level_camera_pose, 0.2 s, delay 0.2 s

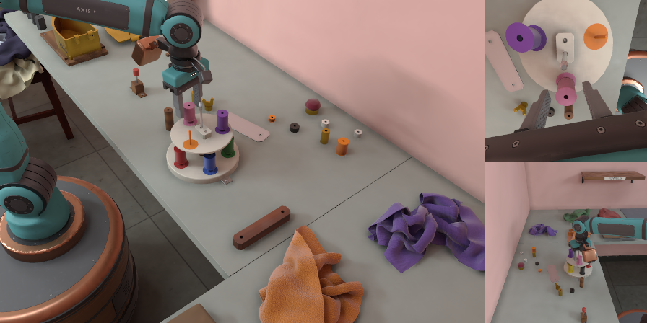R -117 682 915, 0 100 0, -64 0 -77, 52. Base. Camera 817, 2 69 73, 100 -3 0
R471671479500600500436500423052 B500500500

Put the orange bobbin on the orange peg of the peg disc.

R472662479500600500434500425046
